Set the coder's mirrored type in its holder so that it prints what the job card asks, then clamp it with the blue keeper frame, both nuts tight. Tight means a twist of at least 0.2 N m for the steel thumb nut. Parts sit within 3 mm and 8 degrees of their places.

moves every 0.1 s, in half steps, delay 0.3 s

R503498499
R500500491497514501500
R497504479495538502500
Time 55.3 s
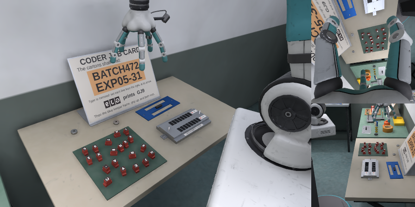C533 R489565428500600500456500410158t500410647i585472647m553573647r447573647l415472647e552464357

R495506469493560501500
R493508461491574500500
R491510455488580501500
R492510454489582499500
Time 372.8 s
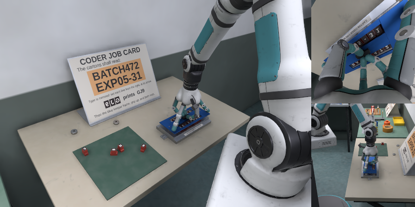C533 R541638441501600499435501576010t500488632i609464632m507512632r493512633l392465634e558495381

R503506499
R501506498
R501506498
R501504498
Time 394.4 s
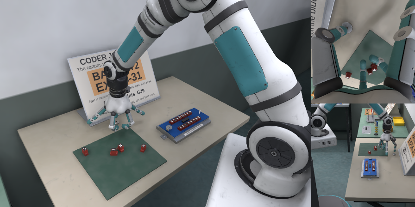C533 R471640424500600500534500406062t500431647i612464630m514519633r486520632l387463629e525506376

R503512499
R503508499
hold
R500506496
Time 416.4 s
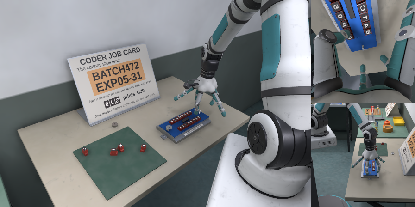C533 R560631457500600500549500587111t500436647i613463629m538551647r462551647l387463629e567497385

R499498497t500495500m502503500r498503500
R477500493500492500500t500514499m496495499r504495499
R443500485500478500500t500518499m494492499r506492499
R412502479500468500500t500513499m494492499r506492499
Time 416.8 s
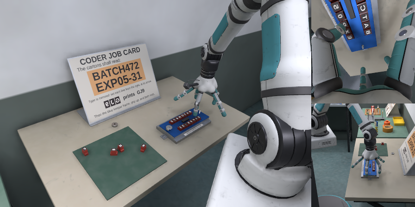C533 R560631457500600500549500587140t500422647i613463629m546563647r454563647l387463629e566497385

R394502475500462500500m495493500r506493500
R385504470500458500500m494492500r506492500
R383504471501456503500t500502500m493491500r507491500
R384502472501456503500t500505500m493491500r507491500
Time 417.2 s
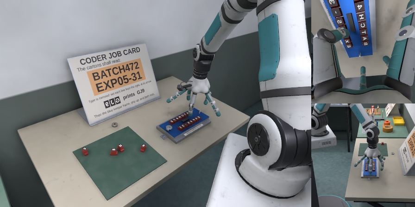C533 R543632453501600500529500596113t500438646i613463629m539553646r461553646l387463629e559496384

R384502472499456502500t500507500m493491500r507490500
R384502472499456502500t500508500m493490500r507490500
R384504472499458502500t500509500m493490497r507490496
R384504472499458502500t500510500m493490493r507490492
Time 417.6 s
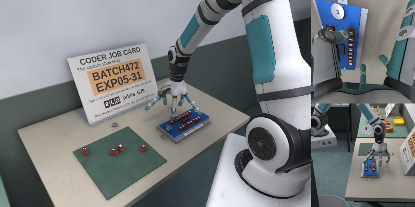C533 R521633448500600500501500600095t500442646i613463629m532544646r468544646l387463629e548498383

R384504472501456503500t500510497m494491490r506491489
R386502473501456503500t500511493m494492489r506492490
R386502473500458500500t500511490m494492493r506492494
R393508474500460500500t500510489m494492496r506492497
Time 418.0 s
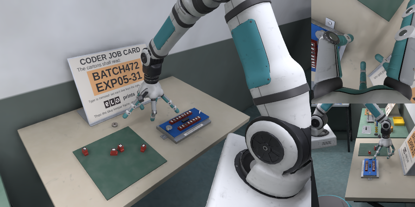C533 R495634442500600500469500595067t500453646i613463629m523532642r478531641l387463629e537502382

R402514476499464502500t500510493m498497499r502497499
R435524483499476502500t500508497m498497500r502497500
R470532492501488503500t500506499m498498500r501498500
R492526498t500499502m499499499r501499499
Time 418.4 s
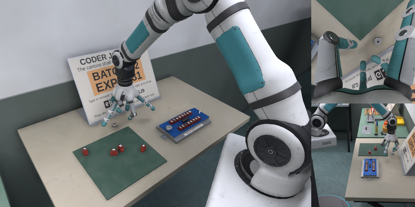C533 R471636437501600500441500581041t500468634i613463629m516522633r484522633l387463629e525509381

Rt500499499i498501502m496495496r504494496l503501503
R503500499t500495500i500500499m500499500r500499500l499500500
Rt500500499i500500499m500500501
Rt500504500i501499499l499500499
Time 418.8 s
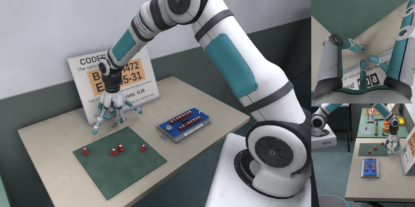C533 R464641435500600500434500575035t500473634i613463629m514520632r486520632l387463629e521513382

R502498501t500507497i499500501m498497498r502497498l501500500
Rt500501500i501500500m500501500r500501500l500500499
Rt500501501l497499497
Rt500500501i501500499m501502501l496499496
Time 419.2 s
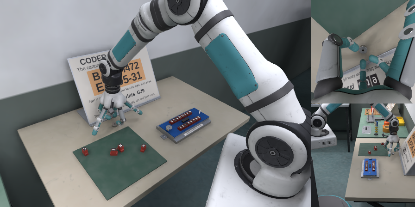C533 R464641435500600500434500575033t500474633i613463629m514519632r486519632l388464630e521513382

R504498500
Rl496499496
Rl498499498
hold
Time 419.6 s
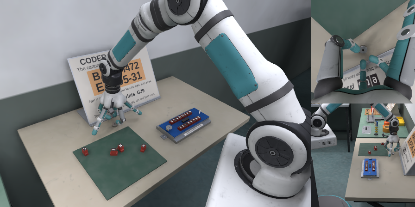C533 R465641435500600500434500575032t500476632i613464629m514519632r486519632l390464632e521513382

Rl497499497
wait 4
R500514500l497499497
R500528500
R502534501
R502526501
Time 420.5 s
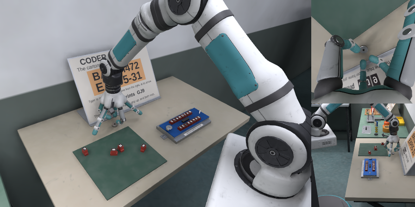C533 R465642435500600500434500575032t500476632i613464629m514520632r486519632l390464632e521513382

R503514499
R501504498500500500500
hold
hold
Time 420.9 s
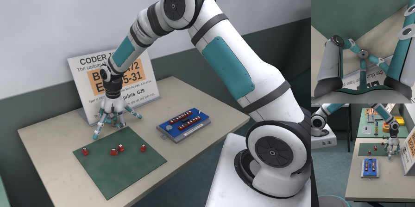C533 R465648436500600500434500575032t500476632i613464629m514520632r486519632l389464631e519516384

Rt500502500m500499500r501499500l498499498
Rt500505500m498496500r503496500
hold
Rt500504500m497496500r503496500
Rt500504500m497496500r503496500l499500499
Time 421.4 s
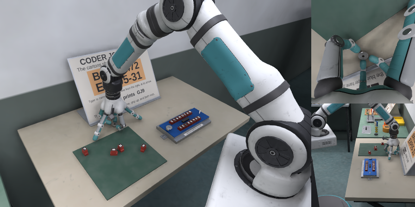C533 R465649436500600500434500575030t500477632i613463629m514519632r486519632l389464631e519517384

Rt500499500m499500500r500499500
R503498499t500502498i498500502m499499498r501498498l501500500
Rt500504496i495502505m498497496r502497496l503501503
Rt500506496i494502505r503496496l506502505
Rt500502499i494502505m499499500r501499499
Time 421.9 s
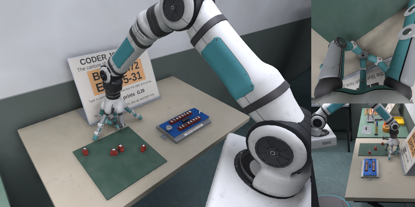C533 R464648436500600500434500575023t500480633i613463629m511516633r489515633l389464631e519516384

Rt500503499i494502505
Ri494502505l502501501
Ri495501504m499498499r501498499l502501502
R502498501i498500502l503501502
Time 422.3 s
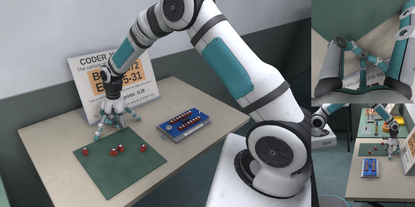C533 R465648436500600500434500575021t500481632i607466634m511515632r489515632l395466636e519516384

R502490501
R503478499t500503498i501500499l500500499
R501456498m499497499r502497499l501500500
R504440500t500504497i502500499m498497498l503501502
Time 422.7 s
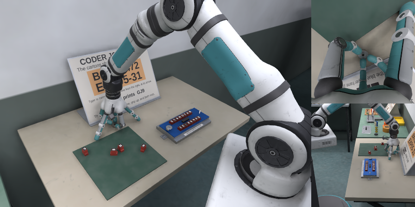C533 R465648436500600500434500575021t500482632i604466637m511515632r489515632l398467638e520516384

R522434504500508500500i501500499r502496498l505502503
R547440510500516500500t500505497i499500500m497496497r503496497l505502503
R579460517500528500500i498500501r503495497l506502503
R605484523500538500500t500506497i494501504m497495497l505501503
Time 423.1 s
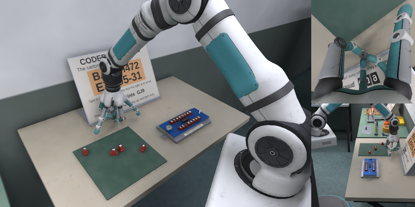C533 R466637436500600500436500577021t500482632i604467637m511515632r489515633l401468640e524510381

R616496526498542499500t500506496i493502504l505501503
R616498526498542499500i494502504l504501503
R616498526500544500500i495502503l503501502
R617498524501544498500i495502503l503501501
